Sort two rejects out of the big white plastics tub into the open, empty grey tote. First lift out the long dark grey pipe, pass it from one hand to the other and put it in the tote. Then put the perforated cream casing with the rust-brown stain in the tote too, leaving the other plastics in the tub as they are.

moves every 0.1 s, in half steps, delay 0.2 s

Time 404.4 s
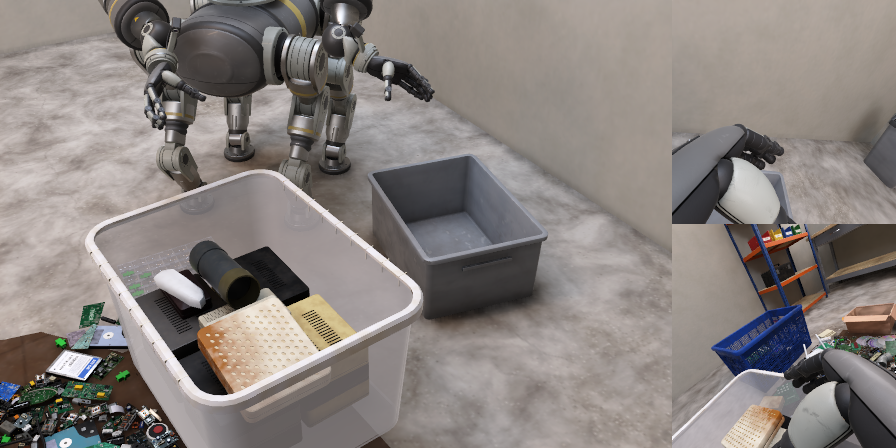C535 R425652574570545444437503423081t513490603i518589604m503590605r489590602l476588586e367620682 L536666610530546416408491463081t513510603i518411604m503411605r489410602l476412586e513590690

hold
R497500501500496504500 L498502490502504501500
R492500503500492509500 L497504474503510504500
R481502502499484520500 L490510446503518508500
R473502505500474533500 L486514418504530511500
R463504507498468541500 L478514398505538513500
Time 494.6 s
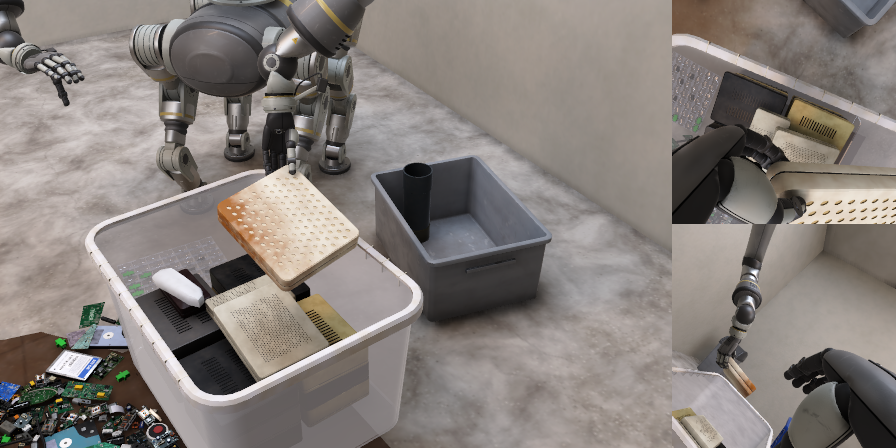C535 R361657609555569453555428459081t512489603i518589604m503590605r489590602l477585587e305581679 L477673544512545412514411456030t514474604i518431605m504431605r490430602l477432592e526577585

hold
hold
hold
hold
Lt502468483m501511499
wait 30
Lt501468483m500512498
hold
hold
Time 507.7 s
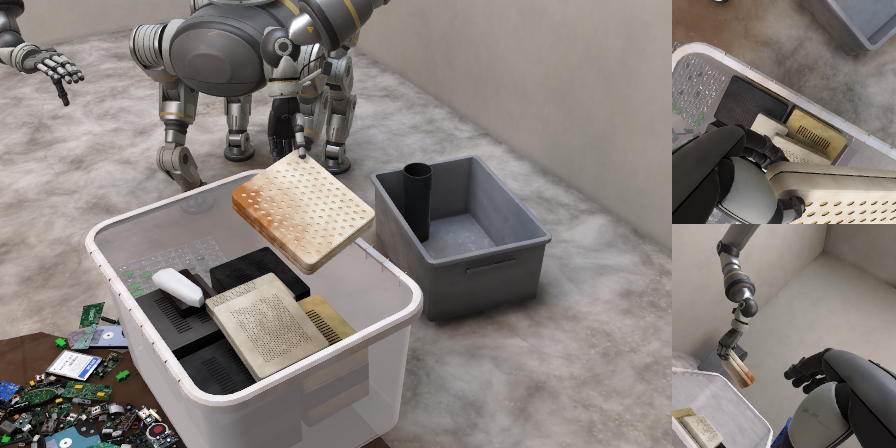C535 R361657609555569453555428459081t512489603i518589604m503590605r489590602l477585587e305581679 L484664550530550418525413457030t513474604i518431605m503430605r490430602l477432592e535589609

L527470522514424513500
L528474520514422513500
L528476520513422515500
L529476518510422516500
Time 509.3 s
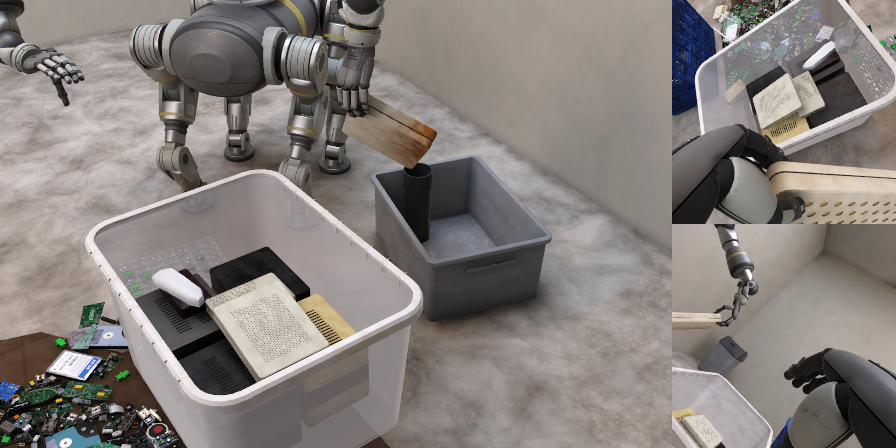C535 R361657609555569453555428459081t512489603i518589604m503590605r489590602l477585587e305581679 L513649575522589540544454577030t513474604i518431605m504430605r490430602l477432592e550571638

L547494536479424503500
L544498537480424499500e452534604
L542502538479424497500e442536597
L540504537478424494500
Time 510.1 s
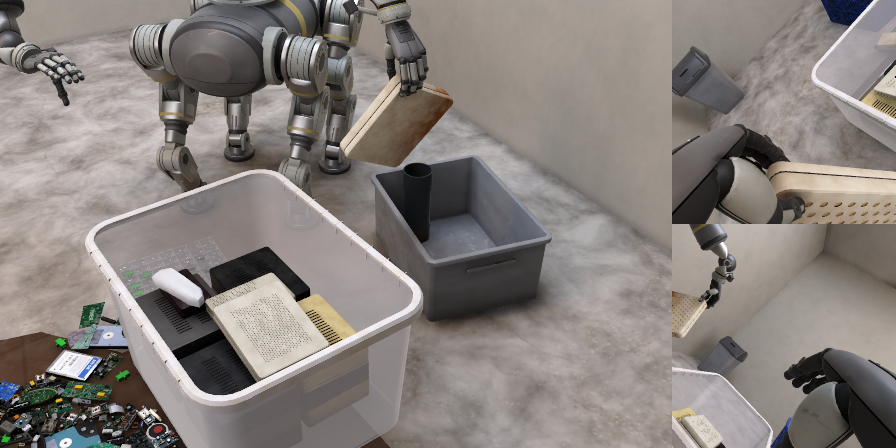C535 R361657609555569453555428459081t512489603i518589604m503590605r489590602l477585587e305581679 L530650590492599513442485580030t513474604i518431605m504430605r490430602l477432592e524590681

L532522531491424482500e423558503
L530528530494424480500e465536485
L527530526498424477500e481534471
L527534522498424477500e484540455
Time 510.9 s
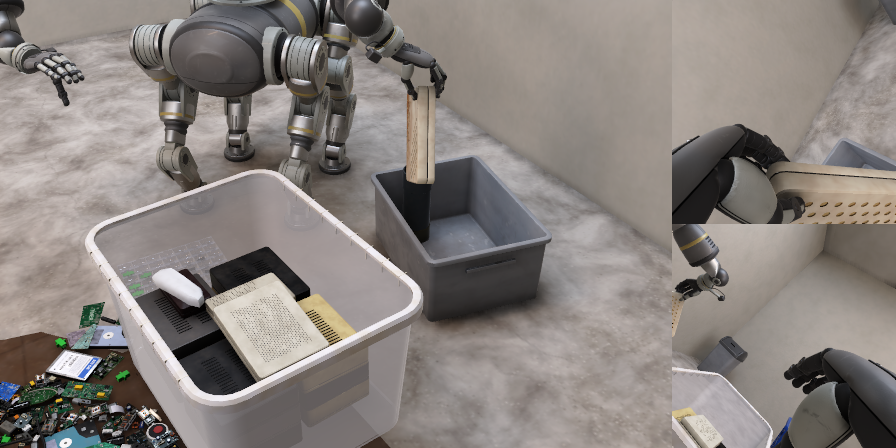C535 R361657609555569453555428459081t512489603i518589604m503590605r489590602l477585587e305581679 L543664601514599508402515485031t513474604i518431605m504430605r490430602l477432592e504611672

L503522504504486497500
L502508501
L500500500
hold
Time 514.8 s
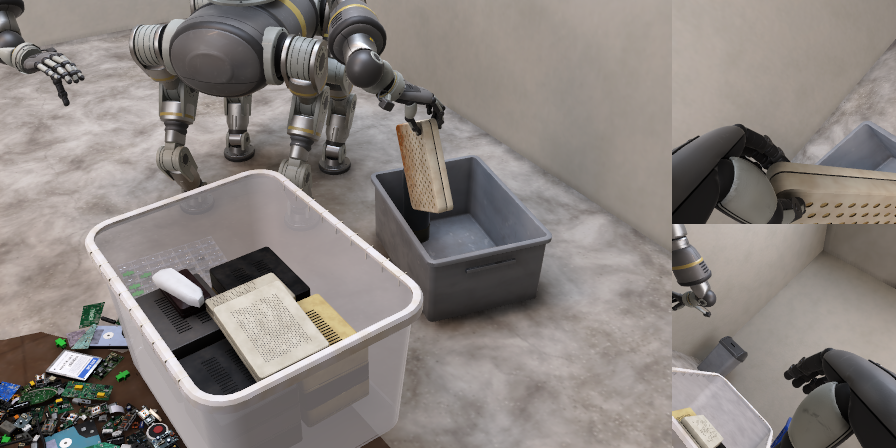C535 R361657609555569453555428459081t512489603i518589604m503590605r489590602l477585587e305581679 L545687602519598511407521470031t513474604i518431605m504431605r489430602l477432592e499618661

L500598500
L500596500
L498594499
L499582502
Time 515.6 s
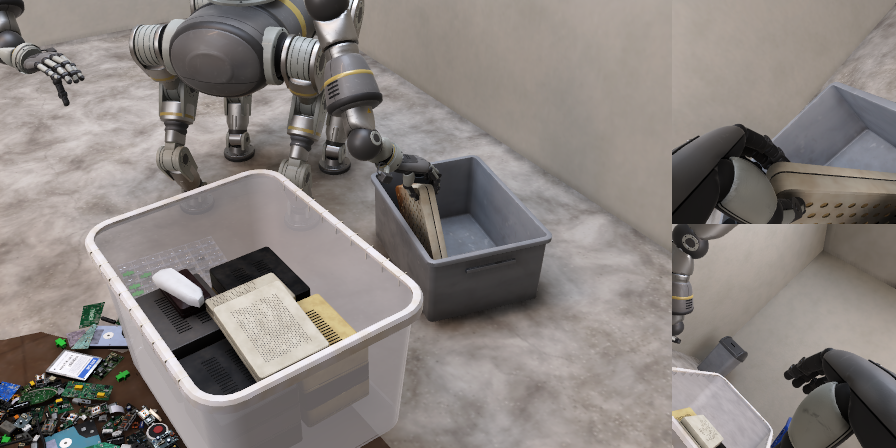C535 R361657609555569453555428459081t512489603i518589604m503590605r489590602l477585587e305581679 L545725602519598510407522470031t513474604i518431605m504431605r489430602l477432592e494622628

L500506504e496492462
Le497498488
hold
hold
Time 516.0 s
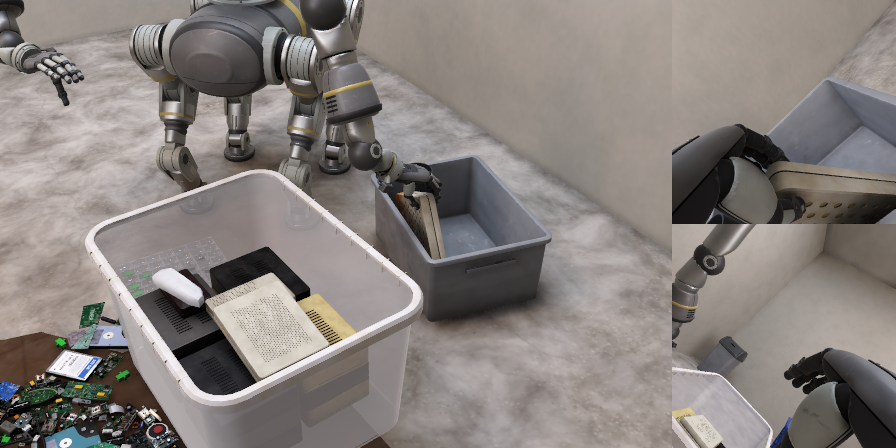C535 R361657609555569453555428459081t512489603i518589604m503590605r489590602l477585587e305581679 L545728601520597510407522470031t513474604i518431605m504431605r489430602l477432592e493621618

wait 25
Lt501470486m500512498
hold
hold
hold
Lt500471487i500516498m500511498
L497506507t500485495i500508499m500505499r500503500
Lt501500500i500500501m500500501r500499500e499500502
Lt500501500i500499500m500499500l500499500
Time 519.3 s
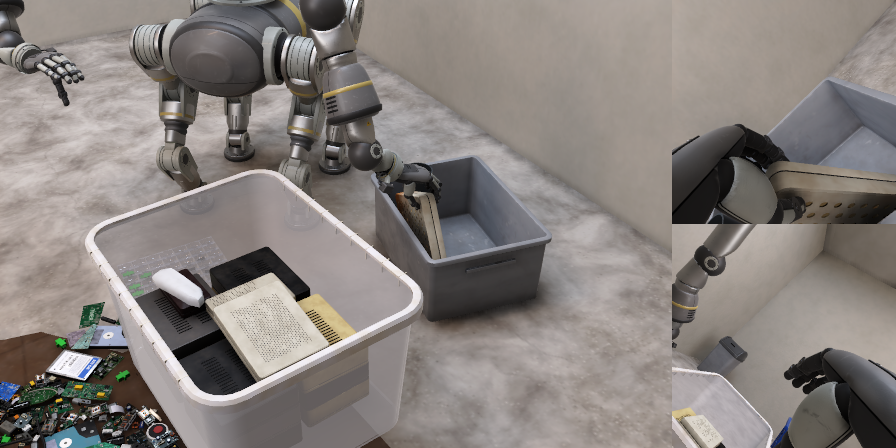C535 R361657609555569453555428459081t512489603i518589604m503590605r489590602l477585587e305581679 L545728601520597510407522470031t513474604i518431605m504430605r489430602l477432592e493620617

Lr500499500
Lt499501500i500500499r500499500l500498500
Lt499501500i500499500m500499500r500498500l500497500
Lt499506500i500495500m500495500r500495500
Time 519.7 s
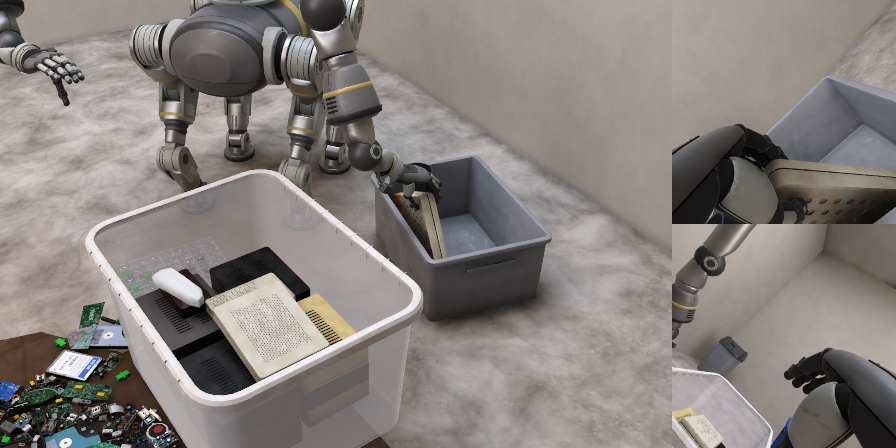C535 R361657609555569453555428459081t512489603i518589604m503590605r489590602l477585587e305581679 L545729602520598510407522470035t514476604i518428605m504429605r489428602l477431592e493621618

L499500502t499515500i500492500m500491500r500492500l501495500
Lt499516500i500495500m500493500r500494500l501497500
Lm500497500r500498500l500499500
Li500501500m500501500r500501500l499500500
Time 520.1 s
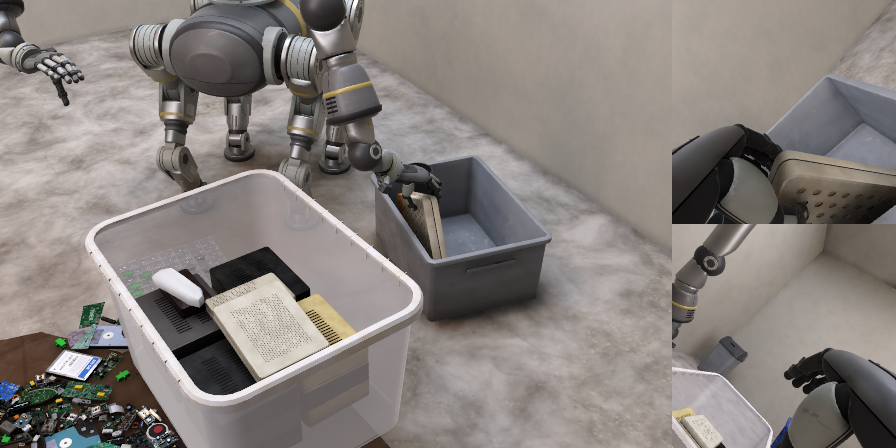C535 R361657609555569453555428459081t512489603i518589604m503590605r489590602l477585587e305581679 L544729602519598511407522470050t513485604i518422605m503422606r489422602l477426592e493621619

Li500502500m500502500r500503500l499500500
Li500503500m500503500
Li500503500m500503500r500503500
Li500503500m500503500r500503500
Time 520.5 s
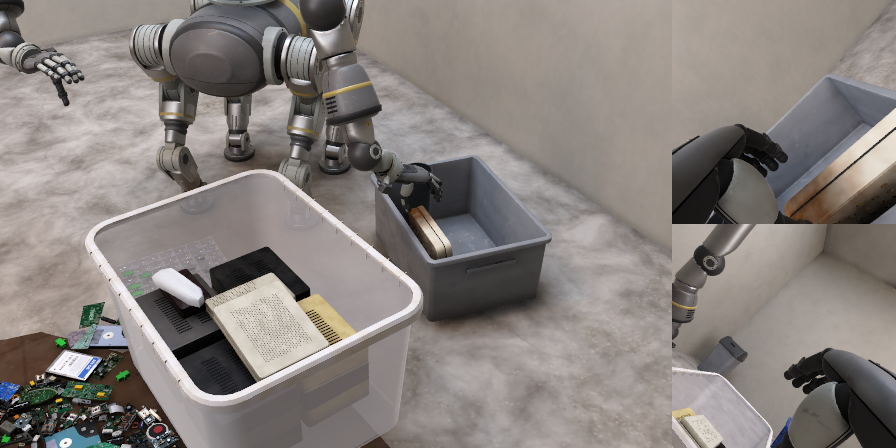C535 R361657609555569453555428459081t512489603i518589604m503590605r489590602l477585587e305581679 L544729602519598511407522470058t512493604i518423605m503422606r489423602l477426592e493621619

Li500503500m500503500r500503500
Li500503500m500503500r500503500
Lm500503500
hold
hold
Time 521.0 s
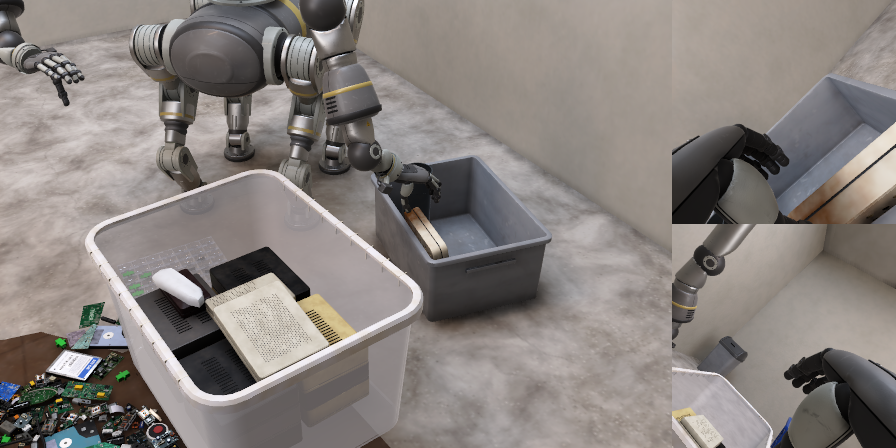C535 R361657609555569453555428459081t512489603i518589604m503590605r489590602l477585587e305581679 L544729602519598511407522470053t512493604i518428605m504428606r489428602l477426592e493621619

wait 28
L500490500
L498474499
L497458501501502503500
L493446497500504504500
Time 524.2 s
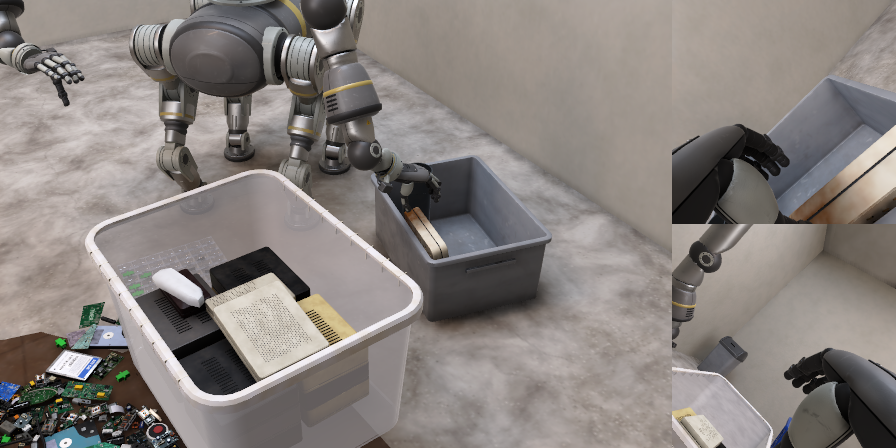C535 R361657609555569453555428459081t512489603i518589604m503590605r489590602l477585587e305581679 L544725602519598511407522470053t512493604i518428605m504428606r489428602l477426592e494622628

L491436496502504505500
L479424492504510511500
L467414486505516518500
L451410483508524526500
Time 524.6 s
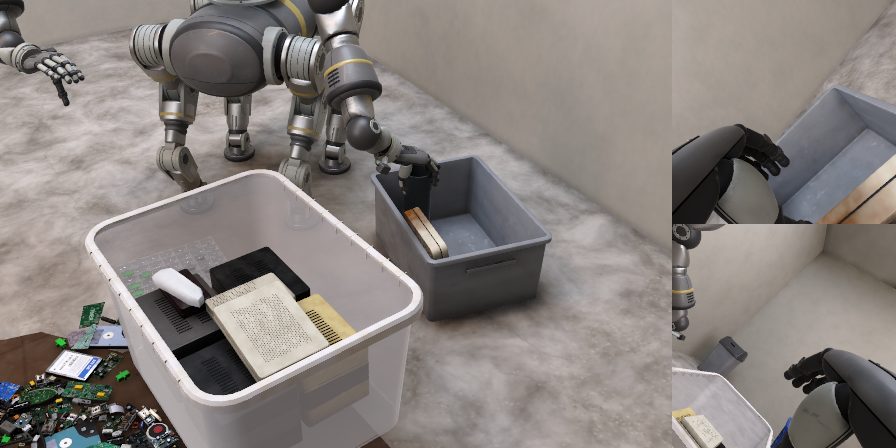C535 R361657609555569453555428459081t512489603i518589604m503590605r489590602l477585587e305581679 L541710601513598512404516476053t512493604i518428605m504428606r489428602l477426592e496622648

L438412477509532531500e523476562
L424420472509538536500
L416430471509540537500
L407444468507542537500
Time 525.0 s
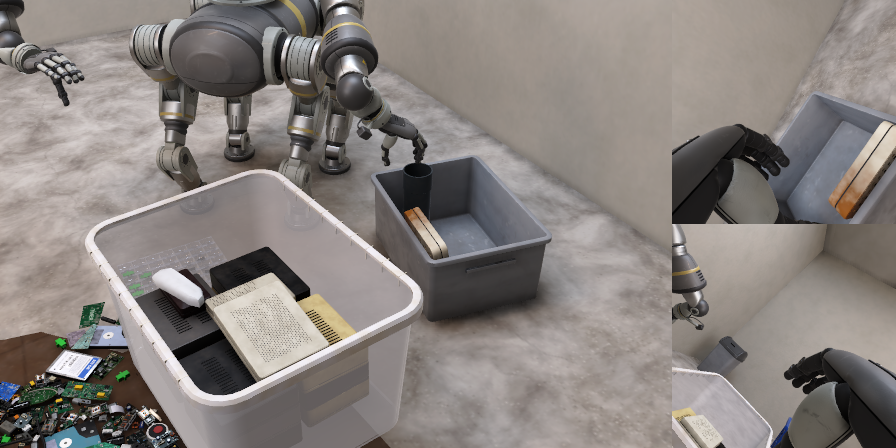C535 R361657609555569453555428459081t512489603i518589604m503590605r489590602l477585587e305581679 L528694598497598517400497496053t512493604i518428605m504428606r489428602l477426592e500617662

L403454466506542534500
L398464467504544533500e512496493
L394474467502544532500e511500487
L392486466499546530500
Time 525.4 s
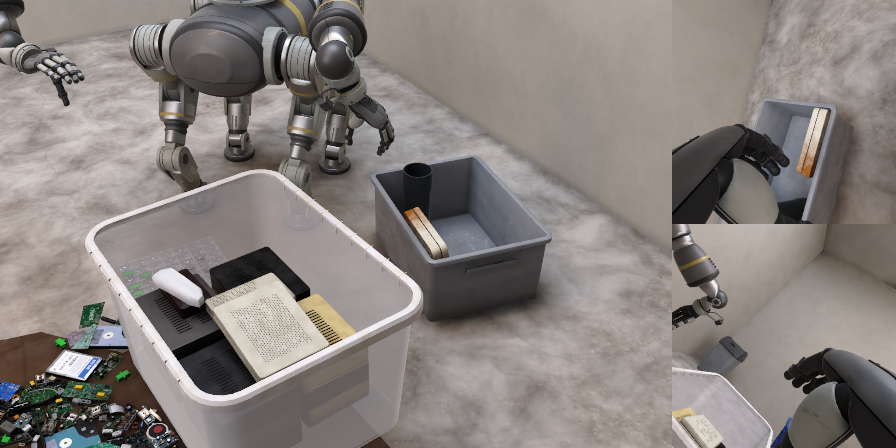C535 R361657609555569453555428459081t512489603i518589604m503590605r489590602l477585587e305581679 L507684591479594526408472526053t512493604i518428605m504428606r489428602l477426592e502615663

L390496465497546530500
L391506468493546528500
L392516470491548527500
L394528471490548526500
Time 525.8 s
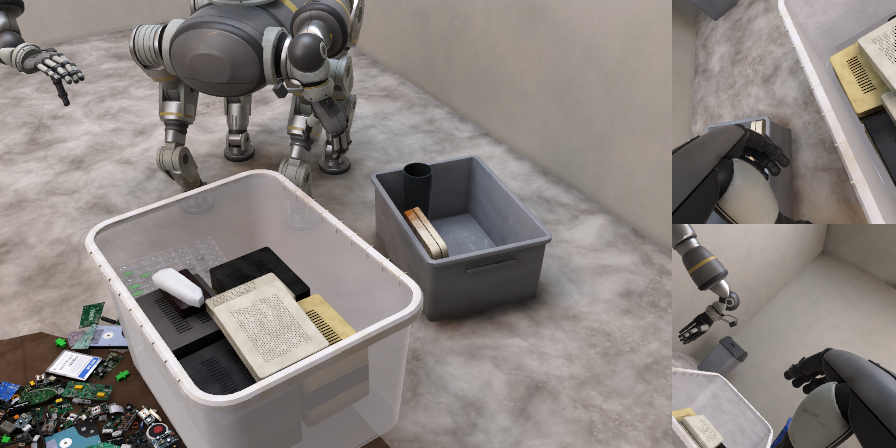C535 R361657609555569453555428459081t512489603i518589604m503590605r489590602l477585587e305581679 L480683583468589534434454559053t512493604i518428605m504428606r489428602l477426592e502617659

L398540473486546524500
L405556476485544522500
L414570481486540520500
L425584486489528514500e487512449
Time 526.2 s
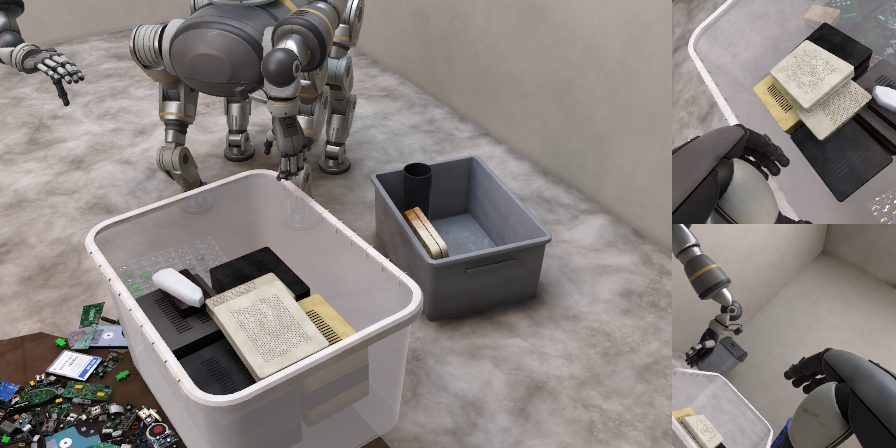C535 R361657609555569453555428459081t512489603i518589604m503590605r489590602l477585587e305581679 L461691579466587537462452579053t512493604i518428605m504428606r489428602l477426592e498620652

L437594492494516508500e492508434
L457600497496508503500e483508434
L472602502e463512447
L484584506e458512462
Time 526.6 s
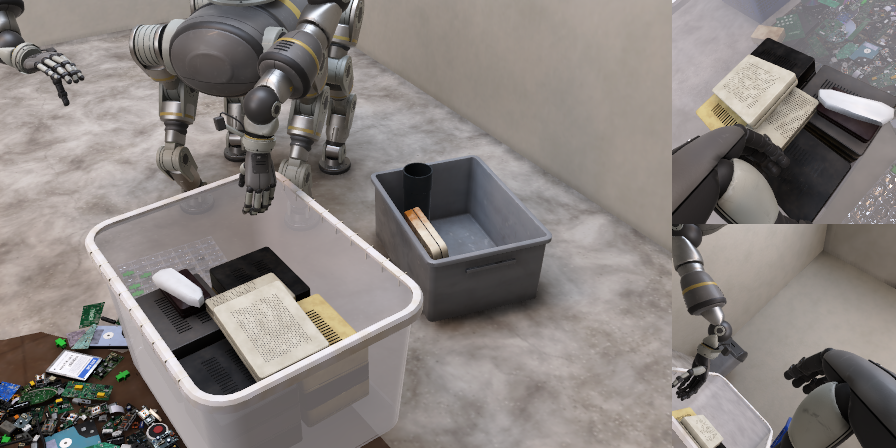C535 R361657609555569453555428459081t512489603i518589604m503590605r489590602l477585587e305581679 L448710576466586537479454586053t512493604i518428605m504428606r489428602l477426592e495622639

L491556505
L497528501
L499512502
hold
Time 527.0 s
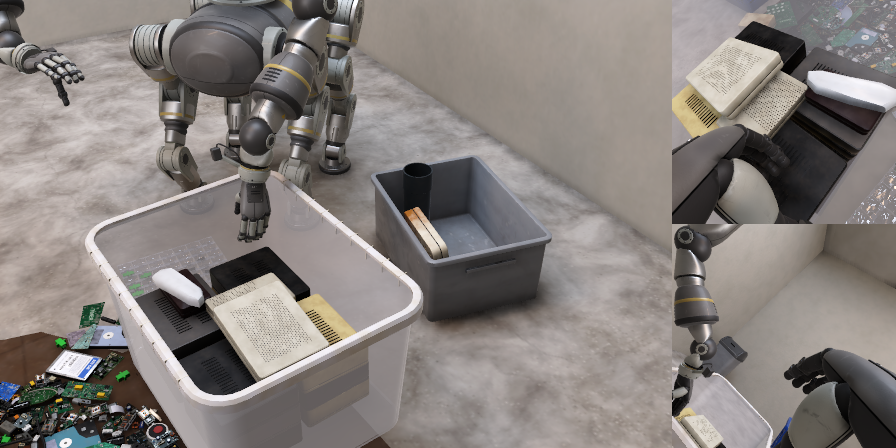C535 R361657609555569453555428459081t512489603i518589604m503590605r489590602l477585587e305581679 L445723577465586537479454586053t512493604i518428605m504428606r489428602l477426592e488624633

hold
hold
L500500500
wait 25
Li500496501m500487500r500490500l500491497
Li500486498m500484499r500484498l499487495
Li501484497m500484499r499484498l498490496
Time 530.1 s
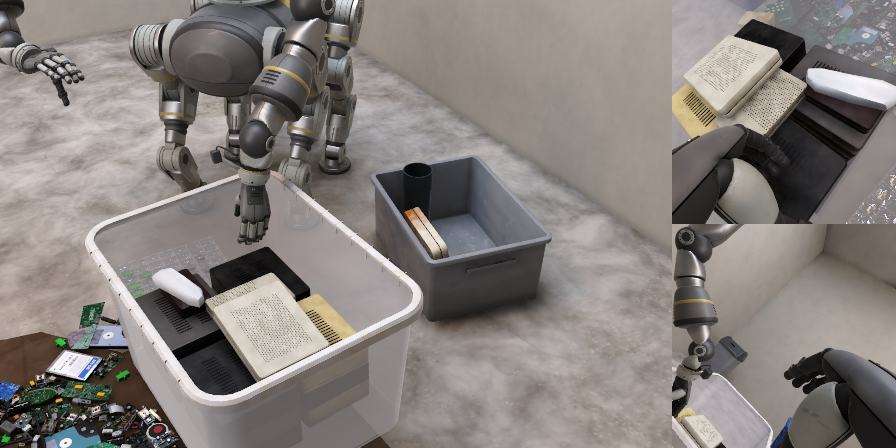C535 R361657609555569453555428459081t512489603i518589604m503590605r489590602l477585587e305581679 L445724577465586537478454586053t512493604i518428605m504428606r489428602l477426592e487624633

Li502484496m500484497r498485496l497495497
Li502485495m500484496r498485495l497496497
Li502485494m500484495r498485494l498495497
Li502486492m500485493r499486493l498495497
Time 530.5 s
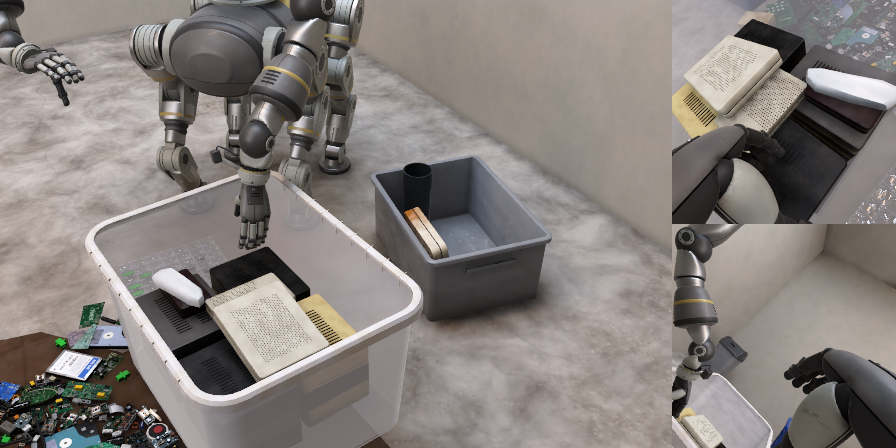C535 R361657609555569453555428459081t512489603i518589604m503590605r489590602l477585587e305581679 L445724577465586537478454586075t512493604i519407602m503404603r488405598l474415587e487624633

Li501487492m500485492r499487492l498495497
Li501489491m500488493r499490493l498496497
Li501489491m500492496r499492495l499496497
Li501491491m500495497r499495497l499496496
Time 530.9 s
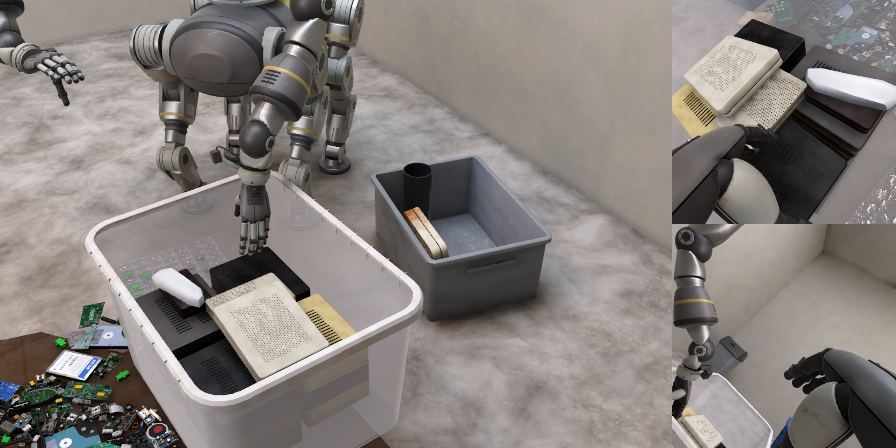C535 R361657609555569453555428459081t512489603i518589604m503590605r489590602l477585587e305581679 L445724577465586537478454586081t512493604i521392593m503387596r486390590l472410584e487624633

Li501492492m500495498r500496497
Lm500495497r500496496l499496496
Lm500496497r500496496
Lm500495496l498496496
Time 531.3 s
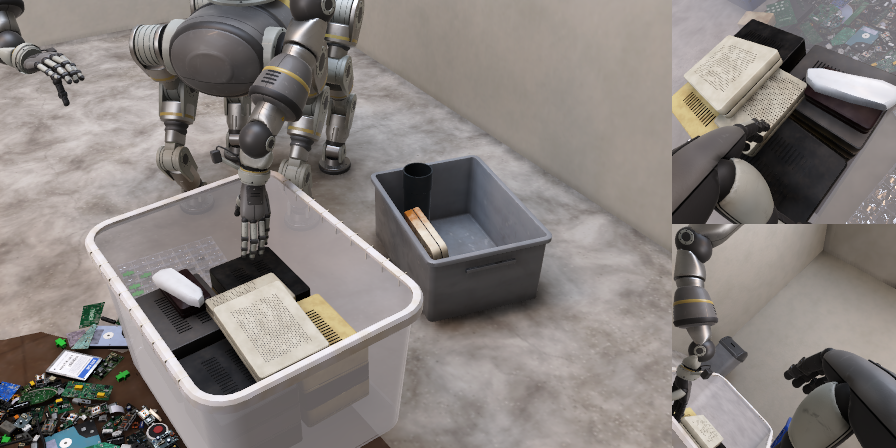C535 R361657609555569453555428459081t512489603i518589604m503590605r489590602l477585587e305581679 L445724577465586537478454586081t512494604i522380582m503378591r486382585l472407583e487624633

L500514504r500498499l498496496
L500534509r500499499
L500552513m500498498l499496496
L498560513500502500500l499496496
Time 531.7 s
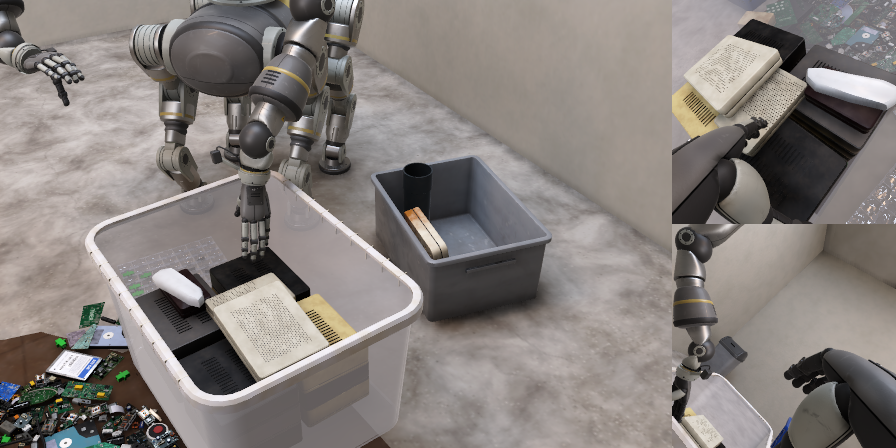C535 R361657609555569453555428459081t512489603i518589604m503590605r489590602l477585587e305581679 L445726578465586537478454586081t512495605i522379581m503373587r485379582l471405581e485625631

L500548500l499496496
L501528480l499496496
L501510465
L500500458l499496496
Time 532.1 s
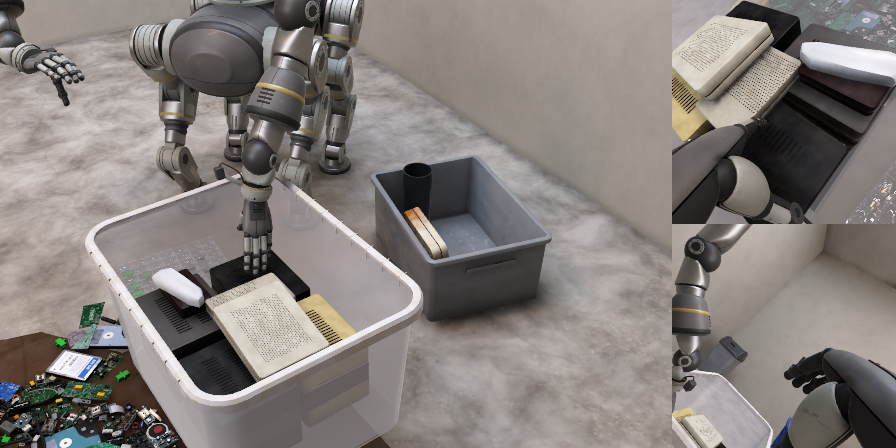C535 R361657609555569453555428459081t512489603i518589604m503590605r489590602l477585587e305581679 L445737579466586537479454586081t512494604i522379581m503372586r485379582l470403579e477624622

L502496454m501499499l498496496
L501496456l498496496
L500494471m501499500l498496496
L501492489m501500501l499497495
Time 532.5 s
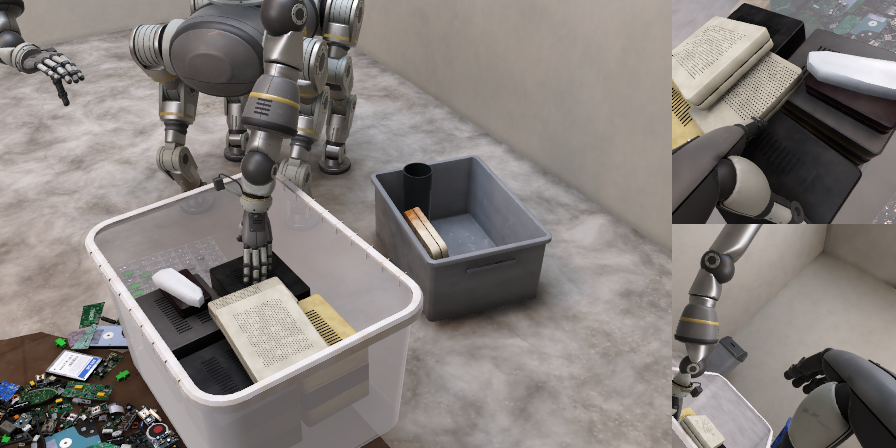C535 R361657609555569453555428459081t512489603i518589604m503590605r489590602l477585587e305581679 L446737569466586537479454586081t512494604i522379581m504372586r485379582l469399575e471622611

L502482505m501500500
L499468515m500500499l499497496
L501458521m499498498
L499452515m499496495e557502552
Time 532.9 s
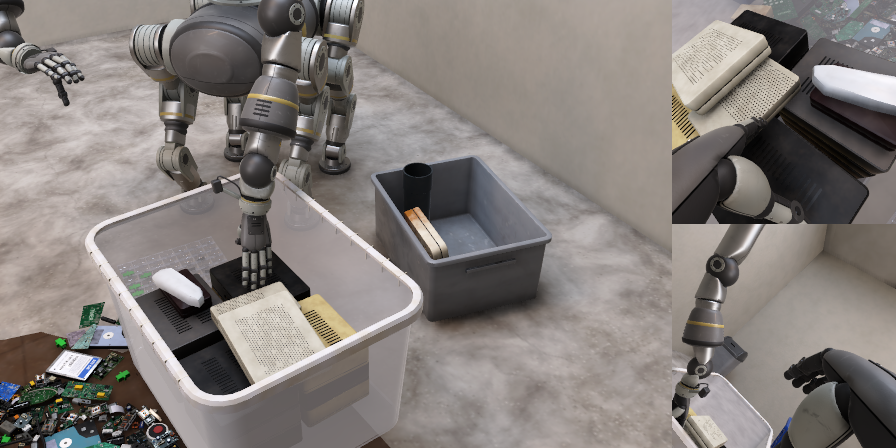C535 R361657609555569453555428459081t512489603i518589604m503590605r489590602l477585587e305581679 L446734568466586537479454586081t512493604i522379581m505372587r485379582l468397573e478623617

L500454509
L498472504m500498497
L499490502
hold
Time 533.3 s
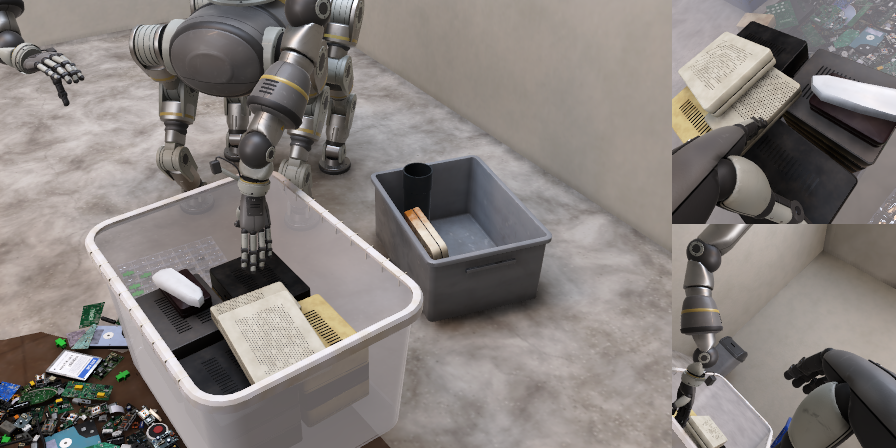C535 R361657609555569453555428459081t512489603i518589604m503590605r489590602l477585587e305581679 L446724571466586537479455587081t512493604i522379581m504370585r485379582l467395570e487624626

Lm500498497
Lm500497496
hold
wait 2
Lm500498498
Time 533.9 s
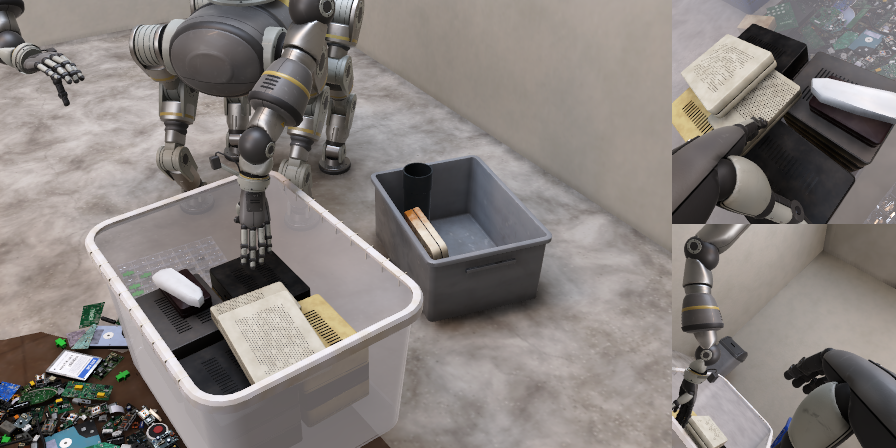C535 R361657609555569453555428459081t512489603i518589604m503590605r489590602l477585587e305581679 L446724571466586537479454586081t512493604i522379581m504370585r485379582l467395570e487624626

hold
Lm500499499
Lm500501501
Lm500502502
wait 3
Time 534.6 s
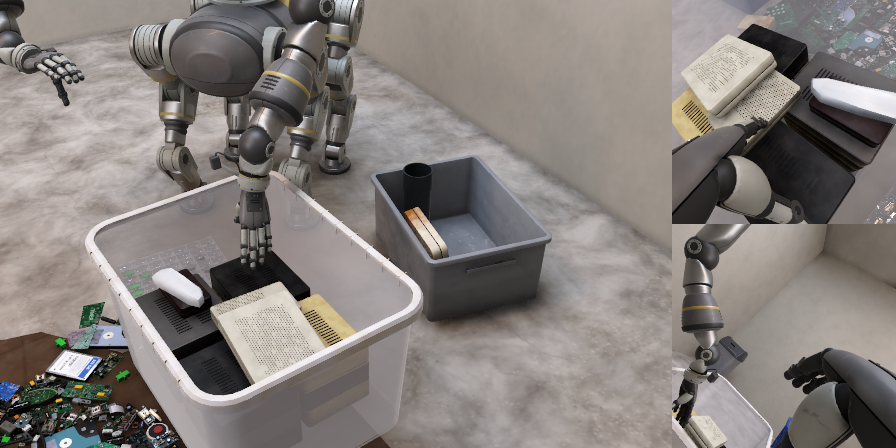C535 R361657609555569453555428459081t512489603i518589604m503590605r489590602l477585587e305581679 L446724571466586537479454586081t512493604i522379581m504371586r485379582l467395570e487624626

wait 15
L501488498t500498501i497528520m499543522r503540521l506523518
L502472496t500500501i495548524m499554521r504547521l508529521
L501446494t501502501i496540520m500544514r503537514l508525517
L501424494t500505500i498521506m500519500l504508504
L503410490t500509500i500501501m500501499r501499500l502496498
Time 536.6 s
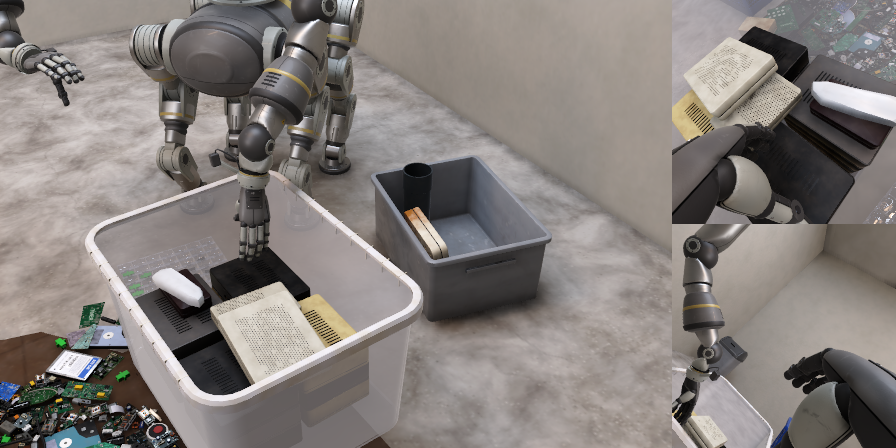C535 R361657609555569453555428459081t512489603i518589604m503590605r489590602l477585587e305581679 L446720571466586537479454586067t512492605i519412603m503414607r489416602l474419590e491623629

L504404491t499511499i500494500m500494499r500494500l500493497
L506402492t500511499i500491500m500490500r500492500l500493497
L509402495t503511498m500490500r500491500l499492496e546482507
L512400494t500507498i500494499r500493500e547480500
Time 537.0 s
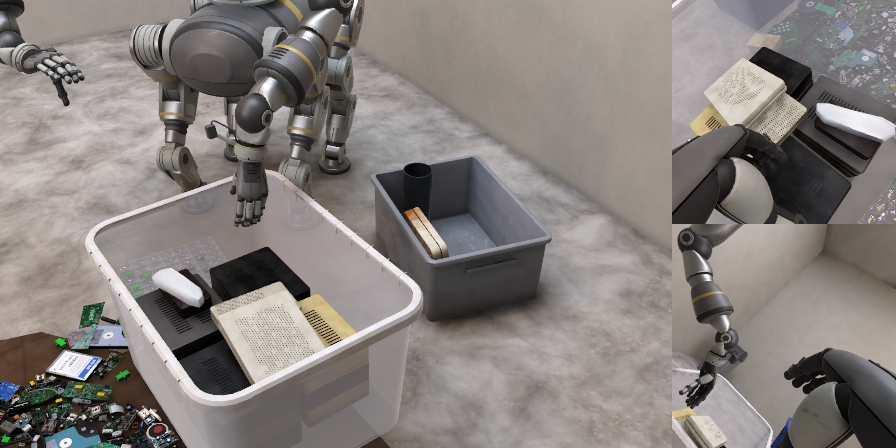C535 R361657609555569453555428459081t512489603i518589604m503590605r489590602l477585587e305581679 L447700569466586537479455587071t512501605i518418606m503419606r489418602l477419589e500621633

L513402495
L512408497
L512416497
L510436498
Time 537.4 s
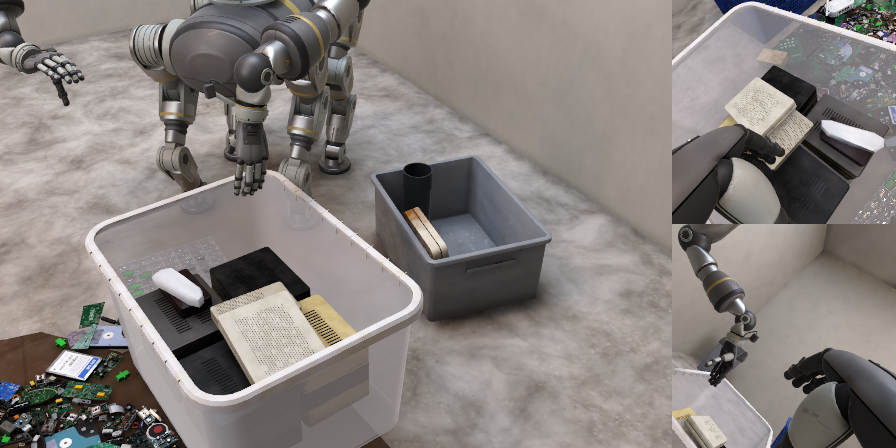C535 R361657609555569453555428459081t512489603i518589604m503590605r489590602l477585587e305581679 L449677568466586537479455587081t513510603i518412605m503411606r489410602l476412586e509617633

L505460498
L503482499
hold
hold
